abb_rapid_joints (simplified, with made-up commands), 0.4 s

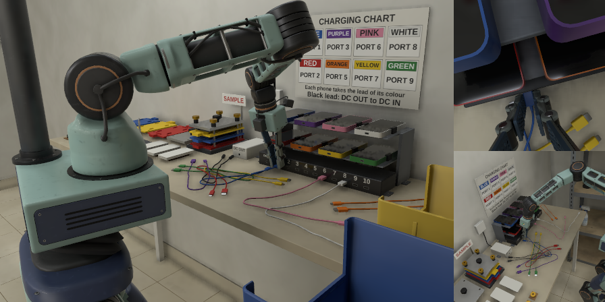R joints 17 76 70 93 -91 62 64, 588 250 35, 27 7 -96, 24 -97 0, 15. Torso joints 387. Base. Camera -117 -689 417, 47 84 -28, 87 -50 -3
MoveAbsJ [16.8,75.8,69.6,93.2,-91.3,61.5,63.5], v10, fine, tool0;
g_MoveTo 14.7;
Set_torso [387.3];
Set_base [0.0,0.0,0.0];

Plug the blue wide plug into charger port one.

MoveAbsJ [17.4,75.2,69.3,95.0,-92.6,60.4,65.2], v20, fine, tool0;
g_MoveTo 0.0;
Set_base [0.1,0.0,0.0];
